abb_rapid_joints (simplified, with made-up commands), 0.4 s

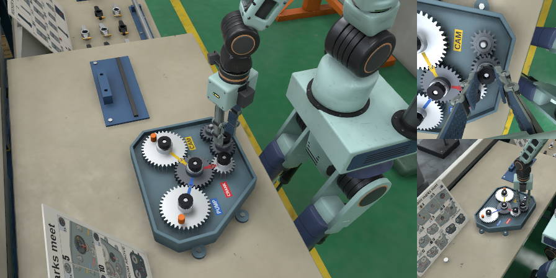R joints -12 9 -19 146 6 26 -127, 298 -32 101, 0 -1 -100, -91 -42 0, 31. Torso joints 405. Base. Camera 605 551 828, -27 -60 -75, -94 34 7
MoveAbsJ [-12.3,8.9,-19.4,145.6,5.8,26.2,-126.8], v10, fine, tool0;
g_MoveTo 31.3;
Set_torso [404.9];
Set_base [0.0,0.0,0.0];

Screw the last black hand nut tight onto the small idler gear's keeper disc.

g_MoveTo 46.3;
